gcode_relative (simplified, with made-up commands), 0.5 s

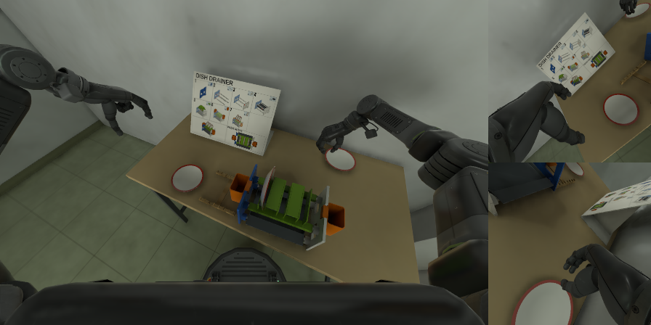R 553 -371 78, -6 -19 -98, 18 96 -20, 19, tips 15 30 124, 24 63 125, 6 64 125, -10 40 66, -22 39 60. L 482 343 292, 0 0 -100, -82 57 0, 84, tips 15 3 125, 23 -96 126, 7 -96 125, -10 -40 66, -21 -39 60. Base. Head 0 52. Camera 83 0 627, 59 0 -81, 0 -100 0

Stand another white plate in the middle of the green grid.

T1 G91 G1 X11.2 Y-14.4 Z-11.8 A-2.2 B-0.2 C0.7 S18.8
